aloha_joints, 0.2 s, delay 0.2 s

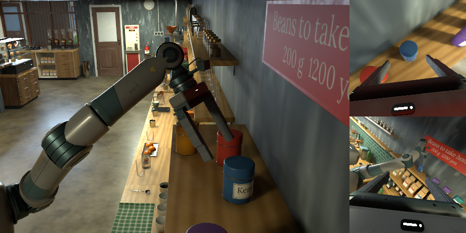R joints 103 38 -19 122 -69 72 12, 340 -75 180, 21 96 -17, 92 -14 36, 128. L joints 132 -4 74 58 86 101 -43, 651 528 128, 54 16 -83, 28 -96 0, 128. Torso joints 945. Camera 1122 -72 476, -68 65 -33, 69 72 -1
[2.297, -0.063, 1.297, 1.009, 1.506, 1.758, -0.751, 1.00, 1.803, 0.658, -0.336, 2.122, -1.197, 1.254, 0.207, 1.00, 0.945]

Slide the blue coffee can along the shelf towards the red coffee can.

[2.288, -0.067, 1.307, 1.012, 1.520, 1.748, -0.752, 1.00, 1.803, 0.658, -0.336, 2.122, -1.197, 1.254, 0.207, 1.00, 0.945]
